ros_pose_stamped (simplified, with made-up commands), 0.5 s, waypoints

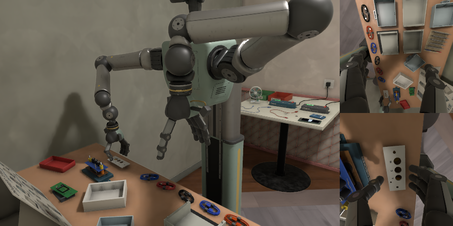R 347 -301 58, -4 0 -100, -99 -14 4, 57, tips 0 -38 145, 23 36 147, 0 36 147, -23 36 146. L 415 322 349, 1 1 -100, 100 0 1, 126, tips 0 76 145, 23 -74 147, 0 -74 147, -23 -74 147. Base. Camera 812 806 645, -57 -77 -30, -79 61 -5
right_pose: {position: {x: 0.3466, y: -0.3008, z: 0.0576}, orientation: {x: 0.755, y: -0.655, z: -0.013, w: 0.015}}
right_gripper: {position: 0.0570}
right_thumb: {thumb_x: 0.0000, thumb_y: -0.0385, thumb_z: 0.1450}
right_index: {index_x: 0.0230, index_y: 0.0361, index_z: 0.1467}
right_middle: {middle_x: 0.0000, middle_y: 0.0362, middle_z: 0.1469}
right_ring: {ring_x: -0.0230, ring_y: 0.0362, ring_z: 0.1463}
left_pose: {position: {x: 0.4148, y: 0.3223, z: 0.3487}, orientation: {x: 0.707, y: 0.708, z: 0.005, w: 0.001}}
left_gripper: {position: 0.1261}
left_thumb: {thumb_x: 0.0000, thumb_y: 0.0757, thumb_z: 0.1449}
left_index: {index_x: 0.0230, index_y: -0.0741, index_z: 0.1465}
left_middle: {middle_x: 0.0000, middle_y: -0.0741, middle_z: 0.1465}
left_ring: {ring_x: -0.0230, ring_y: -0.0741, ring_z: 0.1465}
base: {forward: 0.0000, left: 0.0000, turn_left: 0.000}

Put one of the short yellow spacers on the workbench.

right_pose: {position: {x: 0.3862, y: -0.3107, z: 0.1389}, orientation: {x: 0.814, y: -0.581, z: -0.013, w: 0.018}}
right_gripper: {position: 0.0352}
right_thumb: {thumb_x: 0.0000, thumb_y: -0.0269, thumb_z: 0.1446}
right_index: {index_x: 0.0230, index_y: 0.0248, index_z: 0.1462}
right_middle: {middle_x: 0.0000, middle_y: 0.0249, middle_z: 0.1464}
right_ring: {ring_x: -0.0230, ring_y: 0.0258, ring_z: 0.1463}
left_pose: {position: {x: 0.4141, y: 0.3225, z: 0.3490}, orientation: {x: 0.707, y: 0.708, z: 0.005, w: 0.002}}
base: {forward: 0.0001, left: 0.0001, turn_left: 0.000}
